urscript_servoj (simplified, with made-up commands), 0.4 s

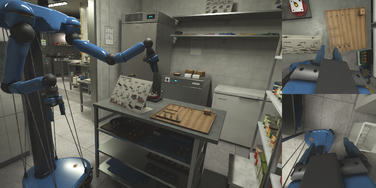R joints 0 -31 140 0 -100 -4, 268 -215 964, 15 0 -99, 8 -100 1, 94. L joints 4 61 60 -17 -104 46, 760 324 1230, 25 30 -92, 82 -56 4, 30. Torso joints 780. Base. Camera 989 -976 1383, -24 93 -26, 96 26 5
right: servoj([0.0006, -0.5480, 2.4520, 0.0012, -1.7531, -0.0769])
right: rq_move(0)
left: servoj([0.0641, 1.0659, 1.0518, -0.3005, -1.8189, 0.7967])
left: rq_move(175)
set_torso([0.780])
set_base([0.000, 0.000, 0.0000])

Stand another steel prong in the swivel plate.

right: servoj([-0.0039, -0.5491, 2.4532, 0.0000, -1.7529, -0.0728])
left: servoj([0.0654, 1.0647, 1.0544, -0.2997, -1.8198, 0.7955])
set_base([0.069, -0.028, 0.0686])
